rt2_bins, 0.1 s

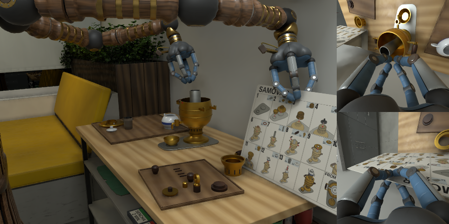R 814 -491 276, -27 -49 -83, 68 51 -53, 1, tips 0 -9 175, 12 0 176, -1 12 176, -13 2 177. L 769 80 283, 8 -44 -90, -73 59 -35, 14, tips 0 17 179, 17 0 179, 0 -17 179, -17 0 179. Base. Camera 38 -1150 451, 44 87 -22, 89 -46 -4

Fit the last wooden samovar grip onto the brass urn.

0 128 128 128 128 128 128 255 128 128 128 128 128 128 128 128 128 128 128 128 126 139 120 125 130 127 236 128 128 128 128 128 128 128 128 128 128 128 128 128 128 128
